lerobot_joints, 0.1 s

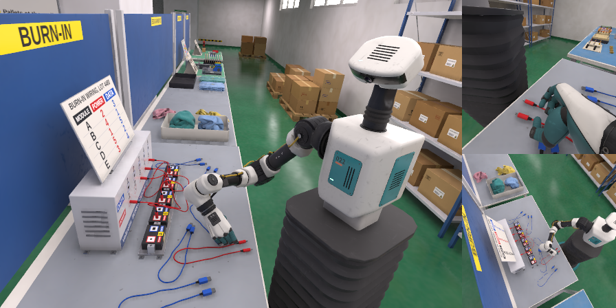R joints -2 39 113 91 -107 -37, 253 -242 891, -53 12 -84, 20 98 1, 11, tips 17 29 106, 18 65 108, 6 43 74, -10 40 66, -21 39 60. Torso joints 401. Base. Camera 733 376 1619, -52 -73 -44, -84 54 8
{"j1.pos": -1.9, "j2.pos": 38.8, "j3.pos": 113.1, "j4.pos": 90.5, "j5.pos": -106.9, "j6.pos": -37.4, "grip.pos": 11, "thumb_x.pos": 17.4, "thumb_y.pos": 28.7, "thumb_z.pos": 106.3, "index_x.pos": 17.9, "index_y.pos": 65.1, "index_z.pos": 107.6, "middle_x.pos": 6.4, "middle_y.pos": 43.3, "middle_z.pos": 74.4, "ring_x.pos": -9.9, "ring_y.pos": 40.4, "ring_z.pos": 66.2, "little_x.pos": -21.4, "little_y.pos": 38.9, "little_z.pos": 59.5, "t1.pos": 401.5, "forward.pos": 0.0, "left.pos": 0.0, "turn_left.pos": 0.0}

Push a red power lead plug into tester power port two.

{"j1.pos": -1.7, "j2.pos": 37.2, "j3.pos": 111.8, "j4.pos": 88.9, "j5.pos": -108.0, "j6.pos": -38.9, "grip.pos": 11, "thumb_x.pos": 17.5, "thumb_y.pos": 28.8, "thumb_z.pos": 106.6, "index_x.pos": 17.9, "index_y.pos": 65.2, "index_z.pos": 107.7, "middle_x.pos": 6.4, "middle_y.pos": 43.4, "middle_z.pos": 74.7, "ring_x.pos": -10.0, "ring_y.pos": 40.8, "ring_z.pos": 65.7, "little_x.pos": -21.1, "little_y.pos": 39.1, "little_z.pos": 58.9, "t1.pos": 401.5, "forward.pos": 0.0, "left.pos": 0.0, "turn_left.pos": 0.0}
